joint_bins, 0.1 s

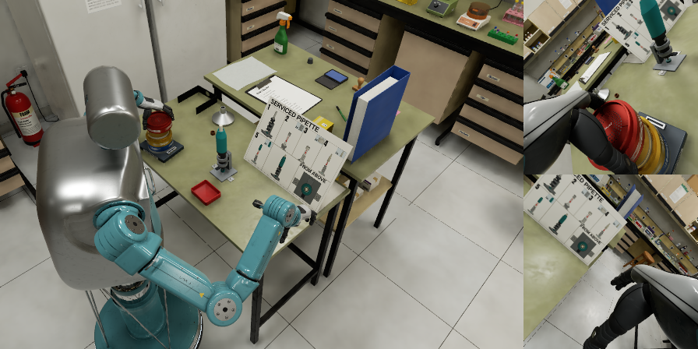R joints 50 32 -28 106 43 -89 14, 550 -199 207, 0 0 -100, 92 39 0, 96, tips 15 -12 123, 21 106 124, 4 106 125. L joints -32 22 68 131 62 -82 -14, 223 526 145, 3 1 -100, -98 -21 -3, 96, tips 16 10 123, 22 -111 120, 4 -110 125. Torso joints 313. Base. Camera 169 -858 1226, 25 65 -72, 95 -32 4

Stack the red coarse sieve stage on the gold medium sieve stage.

128 128 128 128 128 128 128 255 128 128 128 128 128 128 128 128 128 128 125 126 127 127 131 125 239 127 130 128 128 128 128 128 128 128 128 128 128 128
